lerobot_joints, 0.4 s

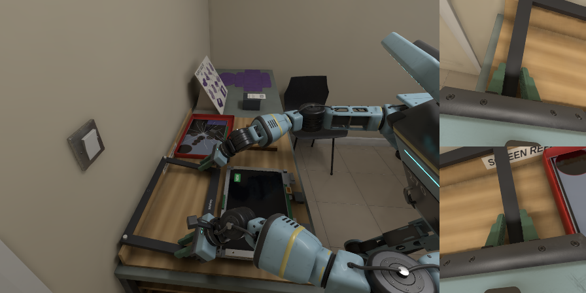R joints 117 16 -92 48 53 -45 49, 835 -178 51, 76 -1 -65, -1 -100 0, 27. L joints 116 17 -91 49 53 -45 48, 836 187 51, 76 0 -65, 0 -100 -1, 27. Torso joints 337. Base. Camera 679 534 656, 9 -81 -57, -99 -10 -2
{"right_j1.pos": 116.6, "right_j2.pos": 16.1, "right_j3.pos": -91.8, "right_j4.pos": 48.3, "right_j5.pos": 53.1, "right_j6.pos": -45.4, "right_j7.pos": 49.1, "right_grip.pos": 24, "left_j1.pos": 116.3, "left_j2.pos": 17.1, "left_j3.pos": -91.4, "left_j4.pos": 48.7, "left_j5.pos": 53.0, "left_j6.pos": -44.8, "left_j7.pos": 47.8, "left_grip.pos": 24, "t1.pos": 337.4, "forward.pos": 0.0, "left.pos": 0.0, "turn_left.pos": 0.0}

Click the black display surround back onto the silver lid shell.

{"right_j1.pos": 117.0, "right_j2.pos": 16.3, "right_j3.pos": -91.5, "right_j4.pos": 48.8, "right_j5.pos": 53.2, "right_j6.pos": -46.1, "right_j7.pos": 48.9, "right_grip.pos": 9, "left_j1.pos": 116.8, "left_j2.pos": 17.3, "left_j3.pos": -91.1, "left_j4.pos": 49.2, "left_j5.pos": 53.2, "left_j6.pos": -45.5, "left_j7.pos": 47.6, "left_grip.pos": 9, "t1.pos": 337.4, "forward.pos": 0.0, "left.pos": 0.0, "turn_left.pos": 0.0}
